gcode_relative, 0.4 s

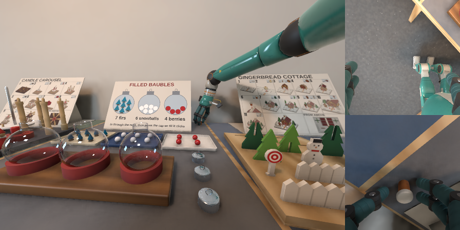R 595 -533 22, 25 9 -96, -22 97 3, 39, tips 0 -29 145, 12 28 147, -12 28 147. L 355 323 296, 0 0 -100, 0 -100 0, 126, tips 0 75 145, 12 -74 147, -12 -74 147. Base. Head -34 10. Camera 168 -52 167, 81 -55 -18, -56 -83 0

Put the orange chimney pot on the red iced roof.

T1 G91 G1 X0.0 Y0.0 Z0.0 A0.0 B0.0 C0.0 S14.8
T1 M100 (thumb) 0.0 11.8 -2.4
T1 M100 (index) 0.0 -10.3 -1.8
T1 M100 (middle) 0.0 -10.2 -1.8
